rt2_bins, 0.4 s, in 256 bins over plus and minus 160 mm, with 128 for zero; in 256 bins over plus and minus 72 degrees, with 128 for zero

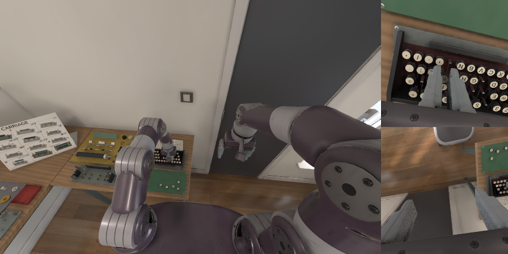R 322 -140 442, 0 0 -100, 0 100 0, 94. L 491 193 62, -1 0 -100, -3 100 0, 14. Base. Camera 22 7 928, 67 6 -74, 9 -100 0

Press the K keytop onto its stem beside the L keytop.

0 128 128 128 128 128 128 0 129 128 122 128 128 125 228 128 128 128
